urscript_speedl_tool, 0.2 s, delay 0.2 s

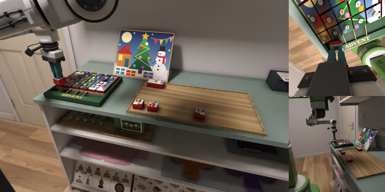R -407 361 773, 1 100 0, 87 -1 -50, 12. Base. Camera 467, 0 52 85, 100 0 0

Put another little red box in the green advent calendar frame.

speedl(in_tool([-0.005, -0.032, 0.012, -0.01, 0.01, -0.38]), a=5)
rq_move(255)
set_base([0.000, 0.000, 0.00])
